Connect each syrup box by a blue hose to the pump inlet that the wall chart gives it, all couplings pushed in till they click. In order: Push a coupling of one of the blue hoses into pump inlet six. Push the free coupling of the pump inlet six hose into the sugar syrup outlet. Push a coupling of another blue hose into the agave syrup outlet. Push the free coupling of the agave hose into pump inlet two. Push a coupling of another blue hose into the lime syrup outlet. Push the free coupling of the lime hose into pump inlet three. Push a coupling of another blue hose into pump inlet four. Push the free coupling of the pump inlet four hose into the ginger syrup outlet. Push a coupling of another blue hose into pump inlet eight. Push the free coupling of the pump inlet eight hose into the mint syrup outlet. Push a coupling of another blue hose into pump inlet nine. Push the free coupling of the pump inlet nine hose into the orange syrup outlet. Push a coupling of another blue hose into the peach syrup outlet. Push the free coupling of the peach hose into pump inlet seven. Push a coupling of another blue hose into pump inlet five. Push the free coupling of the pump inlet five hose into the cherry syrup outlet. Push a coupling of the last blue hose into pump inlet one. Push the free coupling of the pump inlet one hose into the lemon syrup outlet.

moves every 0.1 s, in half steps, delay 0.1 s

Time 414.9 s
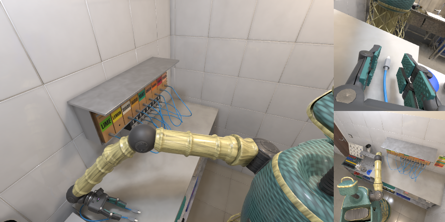C535 R440709337590537479478500402038e476607362

R539540487500506500500
R531534490
R520524494
R511512496
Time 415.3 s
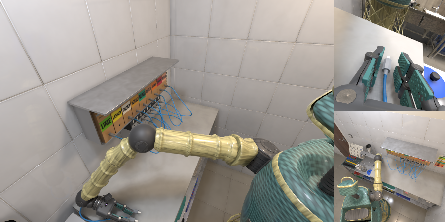C535 R448717335590537477475500403030e476608362

hold
hold
hold
R505504498500500500490
R505504498500500500490
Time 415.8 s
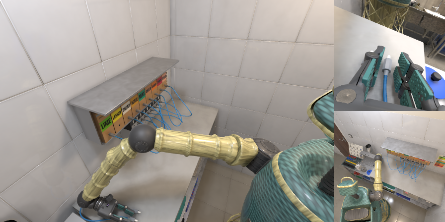C535 R448718335590537477475500403029e476607362

R504506500500500500490
R503504499500500500480
hold
hold
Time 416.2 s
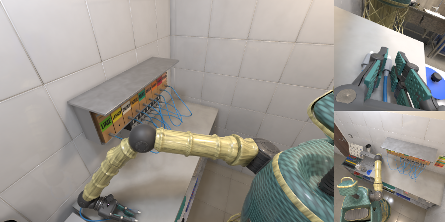C535 R448718335590537477475500403017e476607362

hold
hold
R508498502502498501500
R521486507502492501500
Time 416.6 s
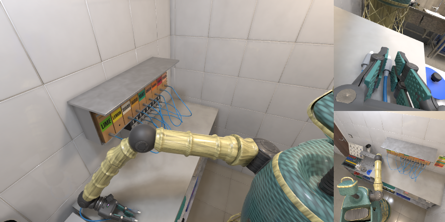C535 R449718335590537477475500403016e476607362

R540460518500478500500
R558428531500462500500
R568404540500446500500
R566390543500436500500
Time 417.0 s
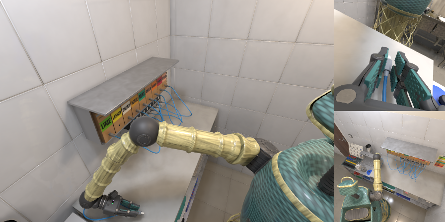C535 R460704341593538500501500400016e482590358

R555382543501428498500
R543374540501424498500
R531370534501424498500e581380458
R518364528503424499500e589382468
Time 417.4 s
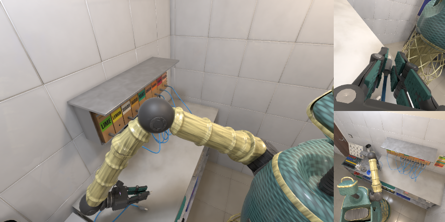C535 R471678350579538548552500414016e497564348

R506362525503426499500
R496360518500428500500
R488362512500430500500
R479362508501432498500e610408509
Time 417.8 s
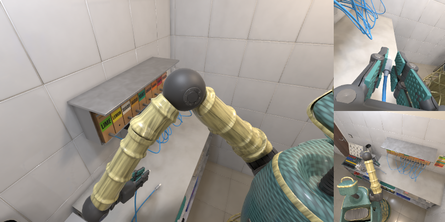C535 R470649354543539582588500453016e519540345

R469364505503434499500e606418524
R461366504502436501500e604426537
R456372500500438500500e598436545
R453380498500442500500e588448549
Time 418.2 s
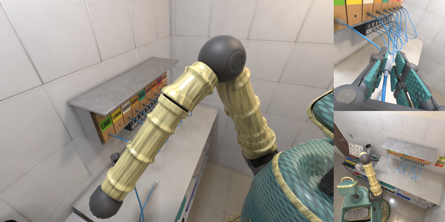C535 R463620355501538592600500499016e541524352

R451394497502450501500e571462550
R451410497502460501500e553474547
R457432498500470500500
R470456497500482500500
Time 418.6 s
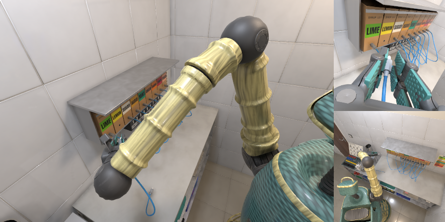C535 R453601354473538588595500530016e553518362

R486476498500490500500
R494490499
hold
hold
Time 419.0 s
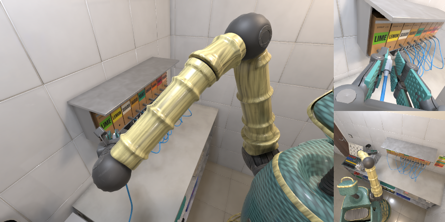C535 R451597354469538587594500534016e555517364

hold
R501500498
B496500498
B486500493
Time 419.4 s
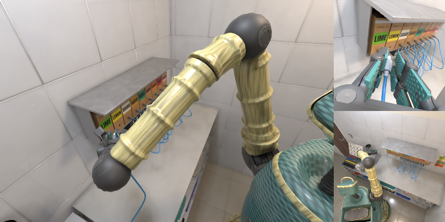C535 R451598355469538587594500534016e556517364

B473500487
B461501481
B451501476
R505498503 B444501475
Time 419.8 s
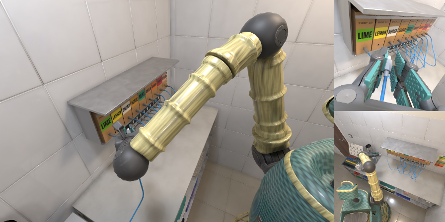C535 R470598365474538589596500529016e574517368

B439501473
B437502471
B439502471
B443502474
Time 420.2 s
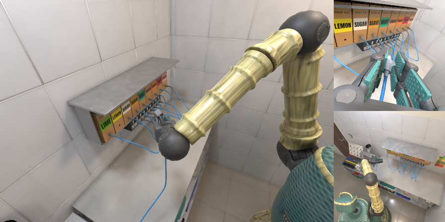C535 R502597380481538591598500520016e606517375

B450501478
B460501483
R495502496 B471500488
B484500494
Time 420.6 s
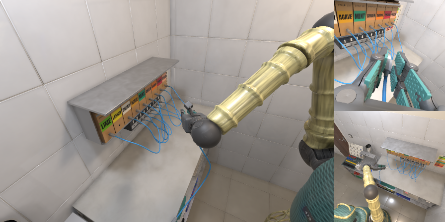C535 R524597388486538591599500515016e628517377

hold
R492502498
hold
hold
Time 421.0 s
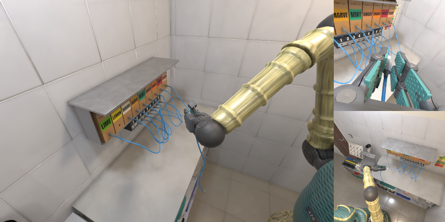C535 R525598388487538592599500514016e629517376

hold
hold
hold
hold
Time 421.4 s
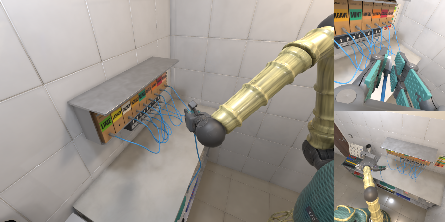C535 R525598388487538592599500515016e629517377

hold
hold
hold
hold
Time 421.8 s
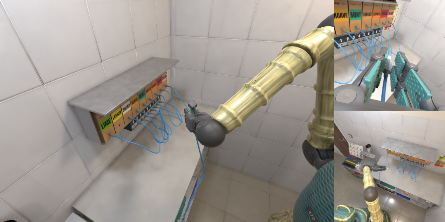C535 R525598388487538592599500515016e629517377

hold
hold
hold
hold
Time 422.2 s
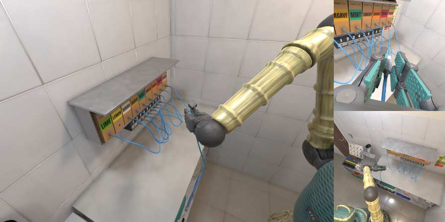C535 R525598388487538592599500515016e629517377

hold
hold
hold
hold
